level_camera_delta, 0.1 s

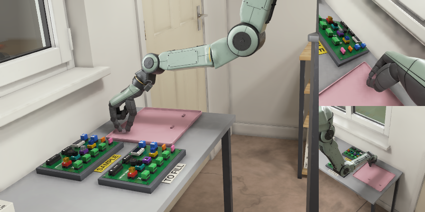R -178 545 1409, -4 100 0, -99 -4 11, 0, tips 19 42 148, 22 70 150, 8 52 86, -13 49 76. Camera 576, -3 32 95, 100 9 0

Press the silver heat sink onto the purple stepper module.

R514482456500508500501t501511497i501490497m500500496r500500497
